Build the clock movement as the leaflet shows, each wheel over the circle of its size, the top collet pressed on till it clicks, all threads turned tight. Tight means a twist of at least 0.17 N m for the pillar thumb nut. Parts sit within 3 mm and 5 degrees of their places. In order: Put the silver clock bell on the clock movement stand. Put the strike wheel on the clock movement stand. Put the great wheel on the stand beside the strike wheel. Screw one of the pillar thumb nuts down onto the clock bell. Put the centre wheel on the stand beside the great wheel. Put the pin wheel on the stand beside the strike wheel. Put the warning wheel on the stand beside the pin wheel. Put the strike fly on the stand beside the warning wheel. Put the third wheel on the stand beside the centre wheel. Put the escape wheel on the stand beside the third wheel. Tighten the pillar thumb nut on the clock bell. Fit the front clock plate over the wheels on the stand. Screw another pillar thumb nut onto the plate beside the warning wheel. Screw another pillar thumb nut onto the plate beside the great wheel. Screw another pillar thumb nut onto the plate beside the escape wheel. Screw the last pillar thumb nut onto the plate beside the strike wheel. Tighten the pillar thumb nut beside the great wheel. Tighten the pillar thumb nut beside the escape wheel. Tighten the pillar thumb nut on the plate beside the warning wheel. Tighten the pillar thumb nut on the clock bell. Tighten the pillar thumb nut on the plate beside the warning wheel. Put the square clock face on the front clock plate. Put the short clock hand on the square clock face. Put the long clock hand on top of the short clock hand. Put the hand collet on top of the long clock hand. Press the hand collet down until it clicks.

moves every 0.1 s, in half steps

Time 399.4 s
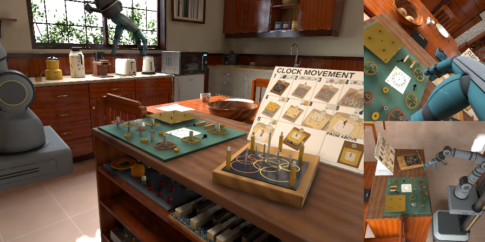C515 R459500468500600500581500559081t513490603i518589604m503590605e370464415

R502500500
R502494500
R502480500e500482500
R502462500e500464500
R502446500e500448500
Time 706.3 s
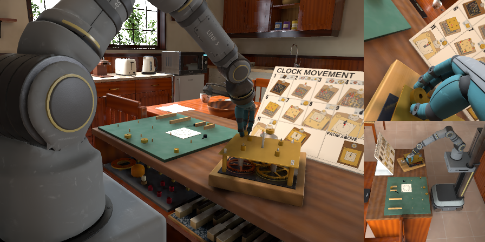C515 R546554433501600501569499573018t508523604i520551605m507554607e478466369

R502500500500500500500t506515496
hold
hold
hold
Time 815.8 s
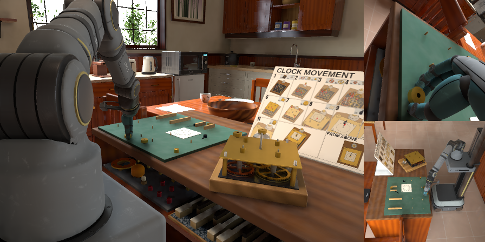C515 R454573478501600500490500599020t512521604i520554605m506552605e457483386

Rt501503499i500499499m500499499
Rt501510498i499496499m500497498
Rt501516496i499493498m499496497
Rt501511498i499495499
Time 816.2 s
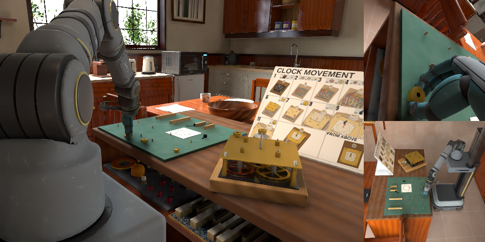C515 R454573478501600500490500599017t513523604i520554605m505551605e457483386

Ri499494498m500495498
Rt501510497i499493498
Rt501511497
hold
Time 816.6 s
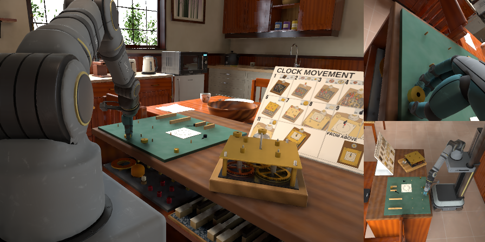C515 R454573478501600500490500599017t512523604i520553605m506550605e457483386

Rt501512497m499495498
R500496498
R500478498i499493498
R505458495500498500500t502513497m500494498
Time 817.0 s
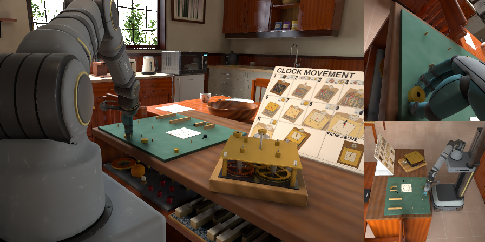C515 R454572478501600500490500599016t512523604i520553605m505550605e457483386

R530438476500494502500
R559432450500488502500i499492498
R592438422500480502500
R612452402500476500500t502515495
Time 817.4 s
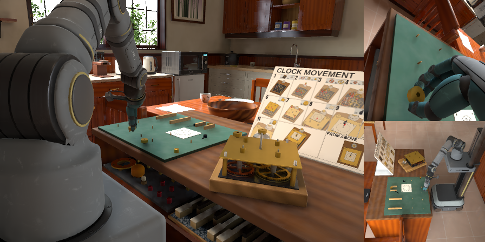C515 R461563472500600500485500599016t512523604i521553605m506550605e464474380

R622464390500472500500i498492497e614444419
R627470386500470500500
R629472385500470500500t502514496i498491497
R631472385500470500500
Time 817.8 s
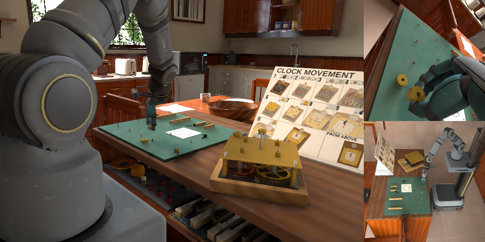C515 R480558455500600500470500595016t512523604i520553605m506550605e482466367

R631472383498470500500
R631472383498470502500
R631472383500470502500
R631474383500470502500
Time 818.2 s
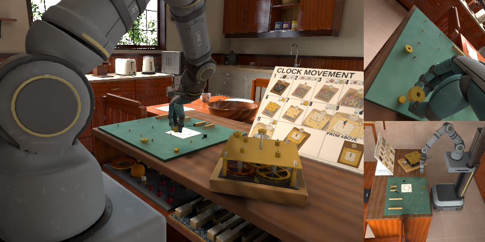C515 R500553437500600500455500590016t512523604i520553605m506550605e492463354

R631474383500472500500
R631474385500472500500
R631474385500472500500
R631474385498470500500e539520467
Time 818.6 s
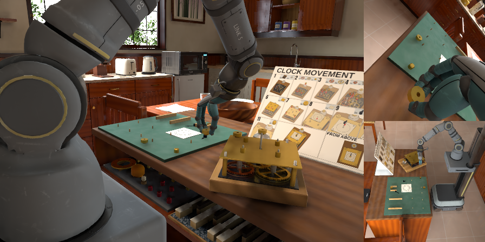C515 R521549419501600501442500582016t512523604i520553605m506550605e498463345

R631474385498470500500e540526471
R631474385498472500500e546536476
R631476385500472500500e552546477
R629476385500472500500
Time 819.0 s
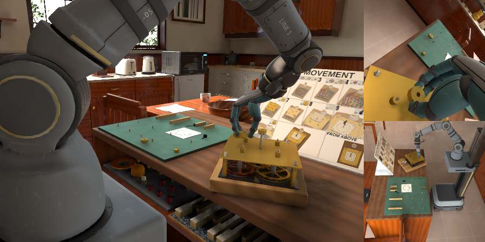C515 R542545401501600500430500571016t512523604i520553605m506550605e505468340

R625480388500472500500
R615488397498474500500
R585510423498482500500
R551530453498488500500
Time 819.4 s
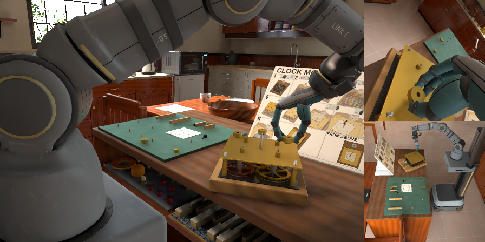C515 R560543385500600501420500561016t512523604i520553605m506550605e514479338

R523532479
hold
R502508498
hold
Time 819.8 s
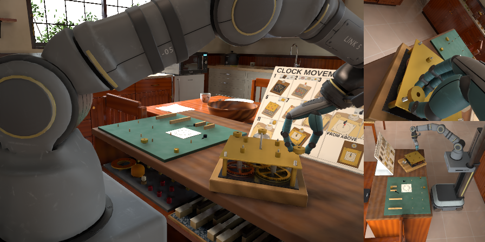C515 R563547382500600500419500559016t512523604i520553605m506550605e516484338

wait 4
R500500502
hold
R498500502
hold
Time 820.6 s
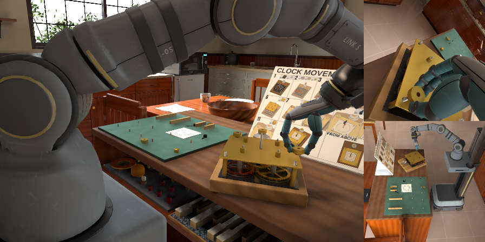C515 R563548382500600500419500559016t512523604i520553605m506550605e516483338

hold
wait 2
R500504502
R500508502502500500500
R498512502
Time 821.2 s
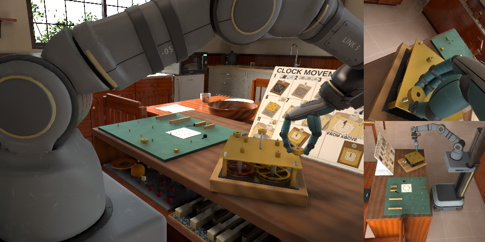C515 R563548383501600500419500559016t512523604i520553605m506550605e516483338

R498514500
R498514500
R498514500
R500514500
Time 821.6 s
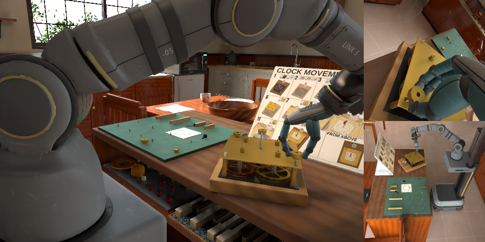C515 R562550383500600501419500559016t512523604i520553605m506550605e517484338

R500514500
R500516500
R500516500
R500514500
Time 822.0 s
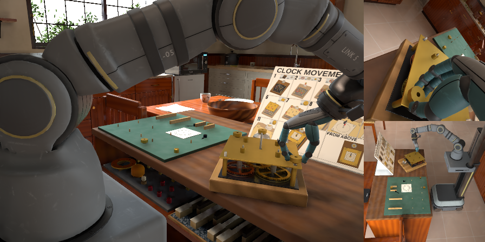C515 R562553383500600501419500559016t512523604i520553605m506550605e517485338

hold
hold
R500504498500522500500
R502504498500544500500
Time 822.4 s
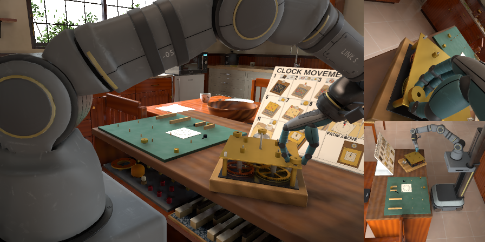C515 R562554383500600501422500562016t512523604i520553605m506550605e517485338

R502504498500572500500
R502504498500588500500
R503502496500600500500t504515496
R503502496500606500500
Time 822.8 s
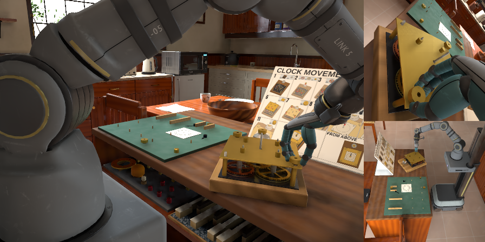C515 R563554383501600501457500590016t512523604i520552605m506550605e512475332

R503504496500608502500
R503504496500608502500
R501504496500608500500
R501504494500608500500
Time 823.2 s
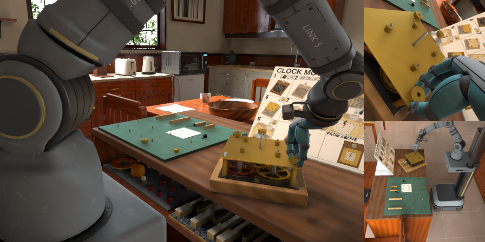C515 R563554382501600500514499599016t512523604i520552605m506550605e504465330

R501504494500608500500
R499504494500608500500
R499504494500608500500
R497506494498606500500
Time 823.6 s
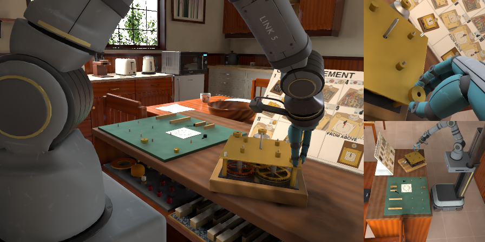C515 R563554382501600500566500575016t512523604i520553605m506550605e494458333

R499504496500596500500
R498504498500584500500
R498504498500576500500e436506612
R498506498500576500500
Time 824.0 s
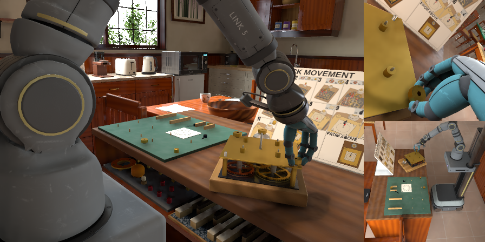C515 R563554381500600500593500538015t512524604i520553605m506550605e485456347

R498504498498578500500e421538634
R498504498498584498500
R498502498496592497500t503513496i498489497
R498500500496600497500
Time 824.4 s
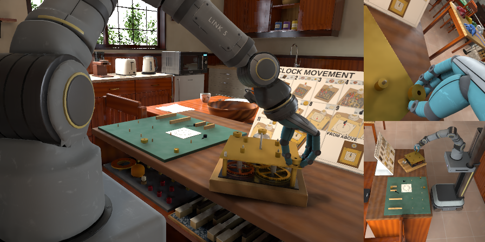C515 R562554381499600500600501493015t514524604i521554605m506549605e473463368

R498498502498604498500
R498498502499606496500
R498500502498606498500
R498500502498604498500
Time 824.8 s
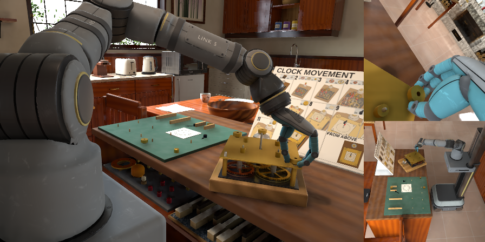C515 R562554381499600500584500446016t513523604i520553605m506549605e465482385

R498500502498592500500
R498500500498574500500
R498500500498546500500
R500500500
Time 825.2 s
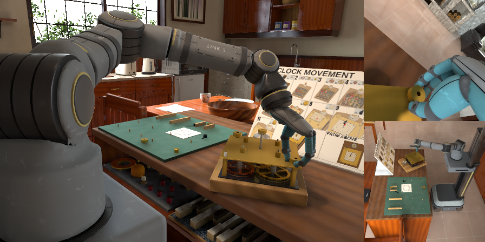C515 R561554381499600499552499415015t513523604i520553605m506549605e469492389

hold
hold
R500500500500502500500
hold
hold
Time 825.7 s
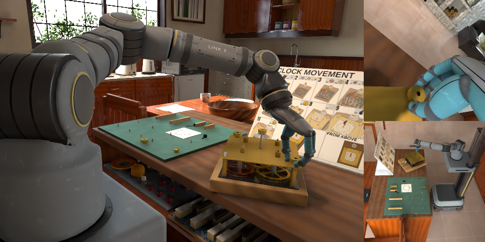C515 R561554381500600499550499413015t513523604i520553605m506549605e470493389

Rt502512497i498491497m500496498
R502500498500498500500t501505499i499496499m500498499
R502492498500494500500t500499500i500501500m500501500
R502482498500484500500t500499500i500501500m500501500
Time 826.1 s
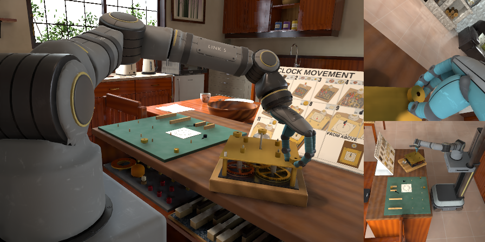C515 R561554381500600499551499414018t512522604i520554606m506551605e470493389

R502478498500460500500t500498500i500502500m500502500
R502478498500432500500t500498500i500502500m500502500
R503484496500398500500t500496500i500505500m500505500
R505492495500374500500t500495500i500506500m500509500
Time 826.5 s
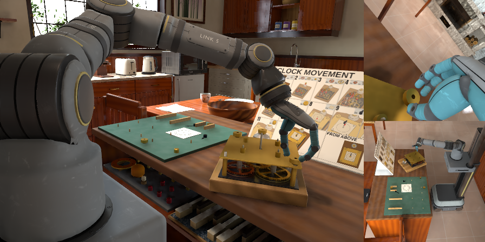C515 R562550381500600499580500439024t512519604i520558606m506554605e465485387

R505500495500362502500t500498500
R503504494500360500500
R502500498500374498500
R504494503503394496500e586406334
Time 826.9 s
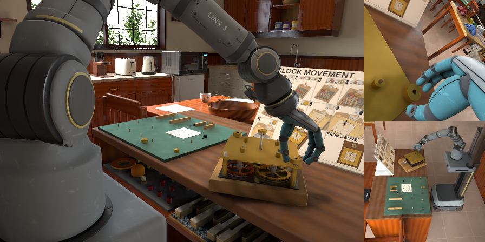C515 R562552380498600499600502500031t512518604i520561606m506561605e472462368

R505488505503410496500
R505488505503418496500e568468374
R506488503500412498500e564486388
R506490503500402498500e561500408
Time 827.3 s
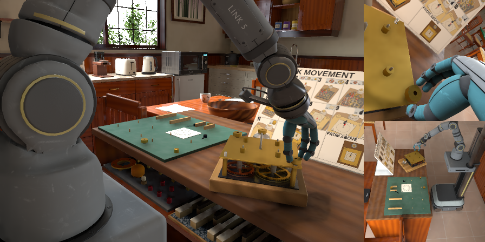C515 R562551381500600498585501552031t512518604i520561606m506561605e483455346

R508492503500390498500e562514428
R505494505502374500500
R505496507504362501500
R501498504504352503500
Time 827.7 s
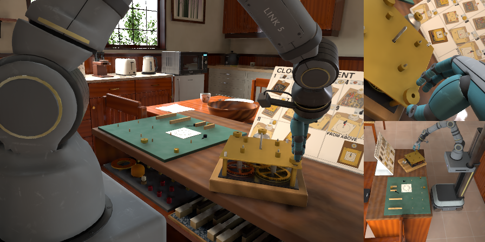C515 R563550382502600498534501594031t512518604i520561606m506561605e493458337

R500500502504348503500
R498500498502346502500
R498502498502350502500
R496506497500366502500
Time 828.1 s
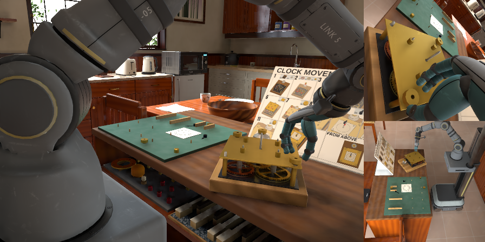C515 R563550382502600501453500588031t512518604i520561606m506561605e507470337

R496512497500388502500
R496520497500422502500
R498524498500452500500
hold
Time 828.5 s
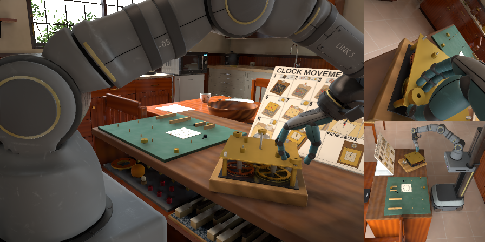C515 R562553382501600502420500560031t512518604i520561606m506561605e515482341

R498510500
R500502500500498500500
R500500500
hold
Ri500498500m500499500
Rt500504501i500494500m500495500
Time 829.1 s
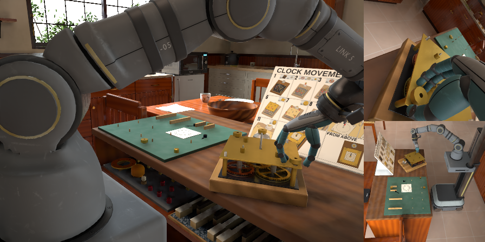C515 R562554382501600502419500558031t512518604i520561606m506561605e515483341

R500500500500502500500
Rt500504500i500494500m500495500
Rt500506500i500494500m500495500
R500498500500516500500t500506500i500494500m500495500
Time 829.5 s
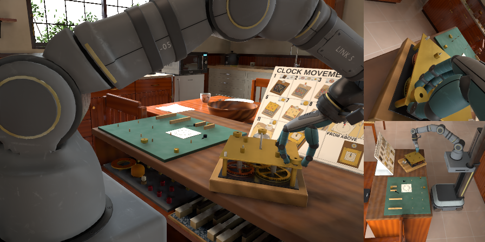C515 R562554382501600501419500559021t513522605i520554606m506555605e515483341

R500498500500536500500t500500499m500499500
R498498500500560500500t501506498i499496498m499497498
R498500500500582500500t501513496i498494497m499494497
R498500500500596500500t502518495i498493497m499492496
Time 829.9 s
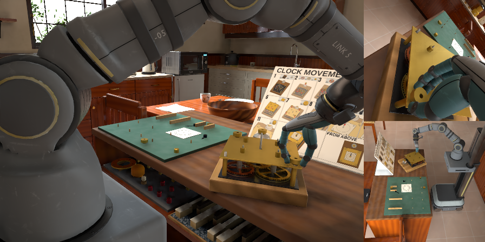C515 R562554382502600501437500578018t512523604i520552605m505554605e512477338

R498498502500602500500t502514496i499494498m500494498e446426482
R498498502500604500500t502514496m500494498
R497498504500606500500t502514496i499494498
R497498504500606500500t502516495i498493498m500493497
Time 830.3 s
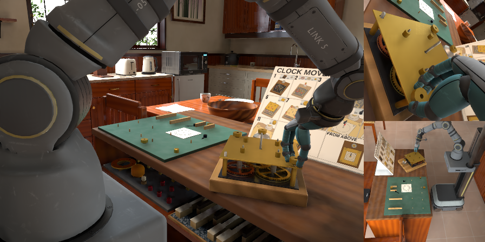C515 R562554382502600500488500599017t512523604i520551605m505554605e504466336

R497498504500606500500t502517495
R497498504500606500500
R497498504500606500500m499492497
R497498504500606500500
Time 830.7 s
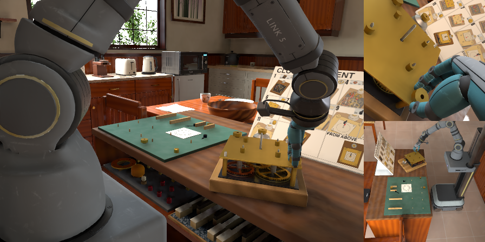C515 R562554382502600499545500589017t511523604i520551605m505554605e494458336

R497500504500606500500
R497500504500600500500
R497500504500590500500t505515495
R499500504500582500500e431514616
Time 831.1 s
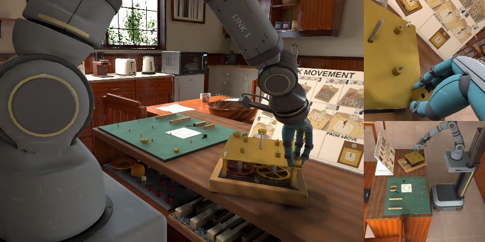C515 R562554383500600498586501552016t511525604i520552605m505555605e486455346

R499502504498582500500e421532634
R499502504498586500500
R501500504496594499500
R501498506496600497500
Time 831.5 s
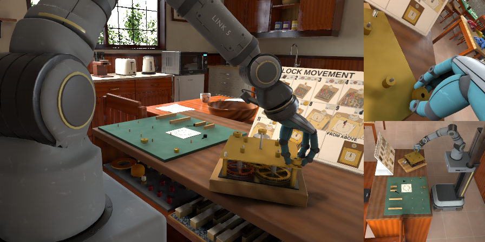C515 R562554383498600500600502508016t512525604i520552605m505555605e474462367

R501496506496602497500
R501496508496604497500
R501496508496604499500
R501498506496606499500
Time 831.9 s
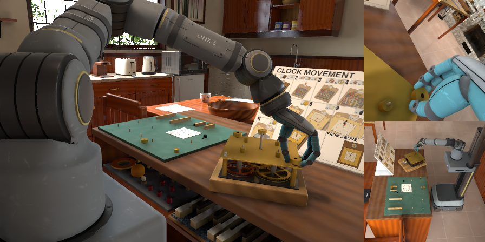C515 R562554383498600500588501453016t512525604i520552605m505555605e464482386

R501498506496600499500
R501498506496588499500
R499498506498564500500
R499498506498538500500t503513496i499491497m500489495
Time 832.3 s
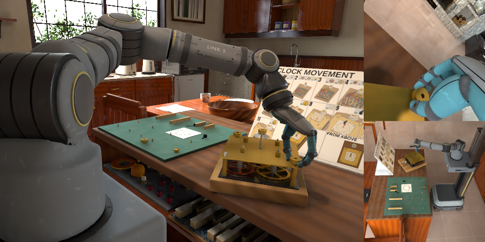C515 R563554383499600500555500416016t512525604i520553606m505555606e470494390

hold
hold
R499498506
hold
R500500500500500500500
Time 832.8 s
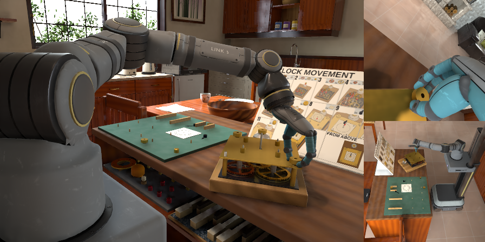C515 R563554383499600500548500412016t512525604i520552605m505555605e472495390

hold
hold
hold
R500500500500500500500
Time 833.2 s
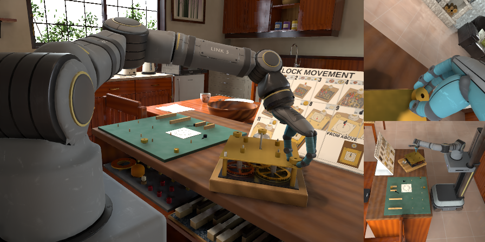C515 R563554382500600500548500412016t512525604i520552605m505555605e471495390

hold
hold
hold
R501498504498498502500t502513497i499493498m500491497
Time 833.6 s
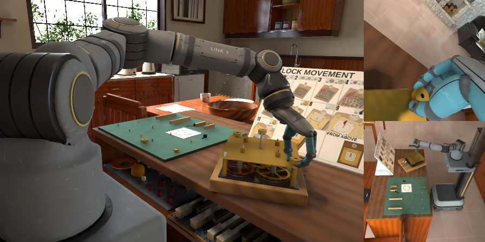C515 R563554382500600500548500412016t512525604i520552605m505554605e471495390

R499496508497496504500t501506499i499497499m500496499
R499488508497492504500t500499500i500501500m500501500
R499480508498484502500
R499474506500462502500t500498500i500501500m500501499
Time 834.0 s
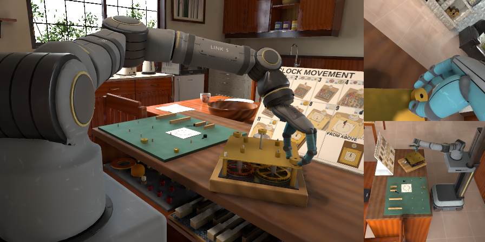C515 R563553383499600499552500415020t512524604i521554606m505558606e471495390

R497476504500438500500t500497500i500501500m500500499
R495484503500408500500t500495500i500503499m500502499
R496492501500386500500t500495500i500507500m500504500
R496498497500370500500m500503500
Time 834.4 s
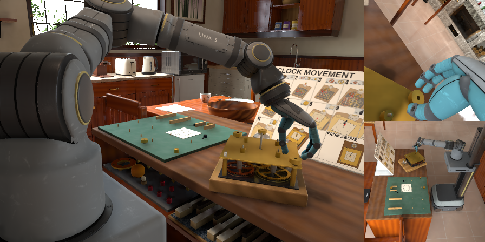C515 R562550384498600499586501449028t512519604i520559605m505560605e464484387

R497502495500368500500
R497502495498376500500
R498500500500386498500
R498496502500394498500m501500500e586412342
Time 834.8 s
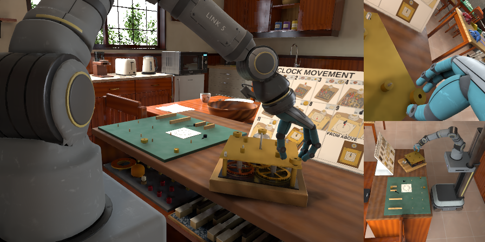C515 R561552383498600498599503513031t512518604i520561606m505561605e471462368

R502490502500398498500e581442354
R502486500500400498500e569470378
R504488499500396500500
R504490501502384500500
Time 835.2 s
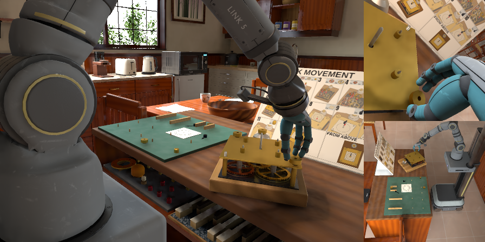C515 R561551383500600496577503563031t512518604i520561606m506561605e483455347

R504492501502374500500
R504496501504366501500
R504498499504362501500
R503500496504362503500
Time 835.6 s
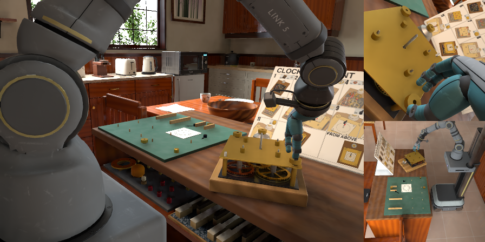C515 R561550383503600497516503599031t512518604i520561606m506561605e494459341

R503502494502362502500
R503502494502362502500
R503504494500370500500
R503508496500384500500
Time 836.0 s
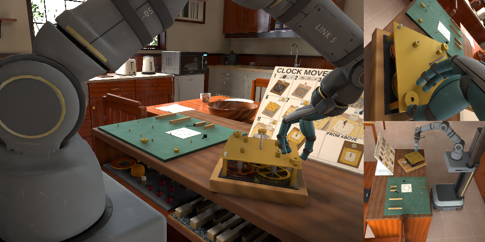C515 R562550383504600500445502584031t512518604i520561606m506561605e507471342

R503514496500408500500
R500520500500438502500
R500522500500464502500
R500516500
